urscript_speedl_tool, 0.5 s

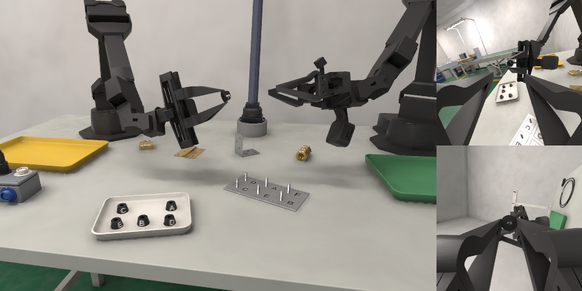R 4 106 560, 90 -33 -28, 27 94 -23, 21. L 113 97 571, -99 2 -16, -14 32 94, 44. Camera 304, 0 34 94, 100 0 0

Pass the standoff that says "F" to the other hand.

speedl(in_tool([-0.029, 0.005, 0.032, 0.22, 0.12, 0.22]), a=5) # right
rq_move(189) # right
speedl(in_tool([-0.008, -0.004, 0.022, 0.05, 0.14, 0.01]), a=5) # left
rq_move(85) # left
